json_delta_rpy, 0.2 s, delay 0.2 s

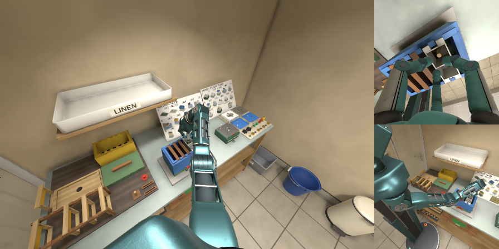R 387 506 1050, 1 4 -100, 51 -86 -3, 25, tips 0 -19 152, 19 11 153, -18 10 153. Base. Head 55 42. Camera 79 69 1641, 43 61 -67, 82 -57 0

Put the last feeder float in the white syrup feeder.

{"arm": {"position": {"x": -42.5, "y": -6.6, "z": -4.2}, "grip": 0.14, "index": {"index_x": -1.4, "index_y": -0.9, "index_z": -0.1}}}
